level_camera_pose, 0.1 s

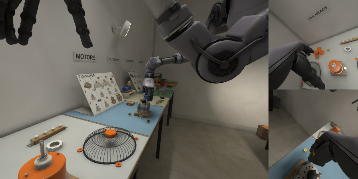R 117 224 823, -1 100 -1, -11 -1 -99, 11, tips 15 33 124, 21 59 125, 5 60 125, -12 43 55, -28 40 51. L -144 -34 236, 0 100 0, 100 0 4, 96, tips 15 12 123, 26 -105 124, 5 -106 125, -16 -106 122, -40 -102 103. Base. Camera 360, 1 20 98, 100 -5 0
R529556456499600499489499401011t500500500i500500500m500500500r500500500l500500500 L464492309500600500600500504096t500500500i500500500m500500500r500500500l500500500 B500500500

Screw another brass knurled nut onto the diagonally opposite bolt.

R528555457500600500506500400000t501514496i500494498m500490496r500499501l500499500
